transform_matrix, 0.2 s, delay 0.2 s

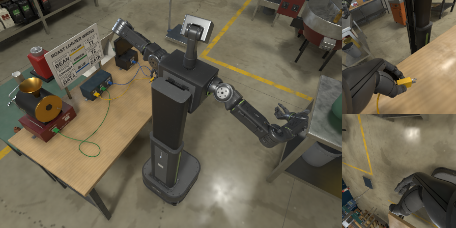R 423 -477 1059, 55 84 6, 16 -4 -99, 29, tips 12 18 105, 20 60 106, 5 60 105, -8 34 55, -18 33 50. L 204 364 963, -32 21 -92, 5 98 20, 8, tips 13 -30 105, 21 -49 105, 6 -50 105, -9 -36 47, -18 -35 43. Base. Camera -737 -413 2096, 52 33 -79, 59 -81 5
right matrix: 0.822 0.157 0.547 0.423 -0.549 -0.035 0.835 -0.477 0.150 -0.987 0.057 1.059; gripper: 0.029; thumb: 0.012 0.018 0.105; index: 0.020 0.060 0.106; middle: 0.005 0.060 0.105; ring: -0.008 0.034 0.055; little: -0.018 0.033 0.050
left matrix: -0.944 0.052 -0.325 0.204 -0.018 0.978 0.208 0.364 0.328 0.202 -0.923 0.963; gripper: 0.008; thumb: 0.013 -0.030 0.105; index: 0.021 -0.049 0.105; middle: 0.006 -0.050 0.105; ring: -0.009 -0.036 0.047; little: -0.018 -0.035 0.043
base: 0.000 0.000 0.000

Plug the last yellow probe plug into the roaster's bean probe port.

right matrix: 0.822 0.157 0.547 0.424 -0.549 -0.036 0.835 -0.478 0.150 -0.987 0.057 1.058; thumb: 0.013 0.018 0.105
left matrix: -0.944 0.052 -0.325 0.205 -0.018 0.978 0.208 0.364 0.329 0.202 -0.923 0.963; gripper: 0.000; thumb: 0.016 -0.050 0.097; index: 0.018 -0.039 0.101; middle: 0.005 -0.041 0.101; ring: -0.009 -0.035 0.047
base: -0.004 0.002 0.013
